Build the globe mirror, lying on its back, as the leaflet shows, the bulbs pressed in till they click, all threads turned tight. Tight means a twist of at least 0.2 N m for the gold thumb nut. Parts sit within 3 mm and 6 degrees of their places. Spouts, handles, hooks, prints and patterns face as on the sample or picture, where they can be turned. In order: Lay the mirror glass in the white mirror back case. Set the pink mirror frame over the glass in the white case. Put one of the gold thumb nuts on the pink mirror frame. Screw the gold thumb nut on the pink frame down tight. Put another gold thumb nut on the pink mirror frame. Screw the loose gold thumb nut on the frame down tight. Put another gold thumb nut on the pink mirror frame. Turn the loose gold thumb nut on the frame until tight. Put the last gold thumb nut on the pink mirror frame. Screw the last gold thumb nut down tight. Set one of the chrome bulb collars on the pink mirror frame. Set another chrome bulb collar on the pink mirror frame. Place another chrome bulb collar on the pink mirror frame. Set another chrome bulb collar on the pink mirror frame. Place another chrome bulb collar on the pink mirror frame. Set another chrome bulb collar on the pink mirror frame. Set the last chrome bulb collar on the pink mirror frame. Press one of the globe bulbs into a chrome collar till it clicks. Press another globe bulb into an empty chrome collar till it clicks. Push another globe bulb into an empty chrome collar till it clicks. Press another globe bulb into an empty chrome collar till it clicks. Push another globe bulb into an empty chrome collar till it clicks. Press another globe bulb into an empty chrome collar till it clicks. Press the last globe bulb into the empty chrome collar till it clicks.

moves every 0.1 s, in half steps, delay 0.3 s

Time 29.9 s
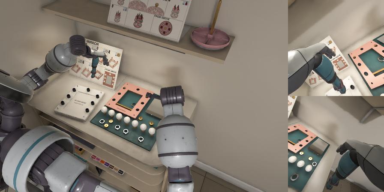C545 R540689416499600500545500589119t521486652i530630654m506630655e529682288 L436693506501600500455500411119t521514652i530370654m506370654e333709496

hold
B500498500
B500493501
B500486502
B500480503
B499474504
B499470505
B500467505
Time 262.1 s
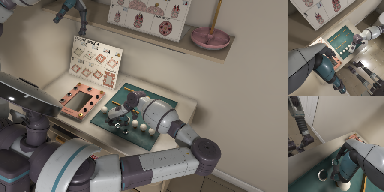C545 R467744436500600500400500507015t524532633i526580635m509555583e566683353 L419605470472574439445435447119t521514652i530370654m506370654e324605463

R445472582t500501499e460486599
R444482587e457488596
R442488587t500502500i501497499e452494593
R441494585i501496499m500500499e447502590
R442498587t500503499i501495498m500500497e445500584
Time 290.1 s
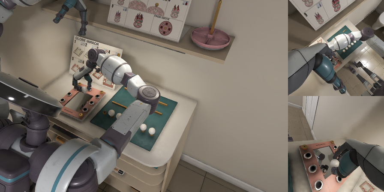C545 R405725498501600499402501481031t521532653i534584654m509583654e506679428 L419605470471574439445435447119t521514652i530370654m506370654e324605463

R451510544504504499500e439478520
R471514530e460496512
R484518517
R494512508
hold
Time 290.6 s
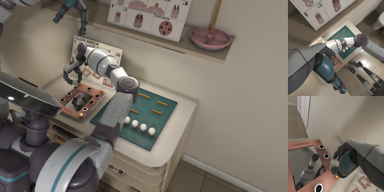C545 R387726514501600499401501484031t521532653i534584654m509583654e482674438 L419605470472574439445435447119t521514652i530370654m506370654e324605463

hold
hold
R502502500500500502500t502516496i499491498m499492497
R502506500t503527492i498486496m499487495
R502510500500500502500t504531490i498483495m499485494
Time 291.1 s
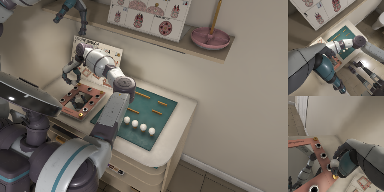C545 R385728516501600500401501485031t521532653i534584654m509583654e479675438 L419605470472574439445435447119t521514652i530370654m506370654e324605463

R500512500t504532490
R500514500
R500514500
R500512500i497483495
R500512500
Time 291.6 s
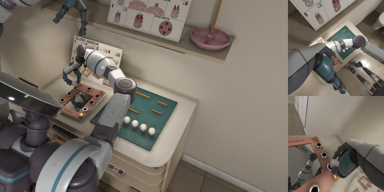C545 R385730516500600500401500485029t521533653i534583654m509582654e480677438 L419605470472574439445435447119t521514652i530370654m506370654e324605463

R500512500
R500514500
R500516500
R500520498
R500524500
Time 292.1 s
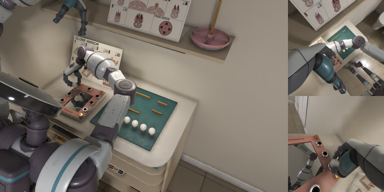C545 R385734516500600500401500485029t522533653i534583654m508581654e480679438 L419605470472574439445435447119t521514652i530370654m506370654e324605463

R498526500e498504500
R498528500
hold
hold
hold
